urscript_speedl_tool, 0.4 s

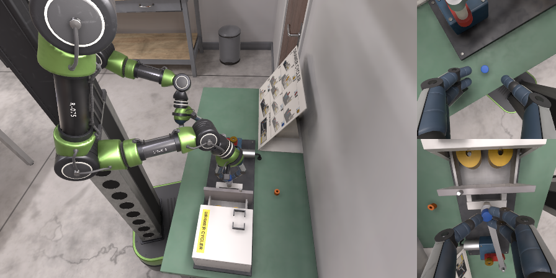R 14 778 478, -2 100 1, -100 -2 8, 7, tips 0 -14 144, 12 12 146, -12 7 146. L -123 840 736, 37 89 -25, -68 8 -73, 52, tips 0 35 145, 12 -34 146, -12 -34 147. Base. Camera 901, -6 76 64, 100 8 0

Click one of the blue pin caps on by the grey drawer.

speedl(in_tool([0.000, 0.000, 0.022, 0.00, 0.00, 0.00]), a=5) # right
rq_move(255) # right
set_thumb([0.000, 0.000, 0.000]) # right
set_index([0.000, 0.000, 0.000]) # right
set_middle([0.000, 0.000, 0.000]) # right
speedl(in_tool([0.000, 0.000, 0.000, 0.00, 0.00, 0.00]), a=5) # left
rq_move(150) # left
set_thumb([0.000, 0.000, 0.000]) # left
set_index([0.000, 0.000, 0.000]) # left
set_middle([0.000, 0.000, 0.000]) # left
set_base([0.000, 0.000, 0.000])
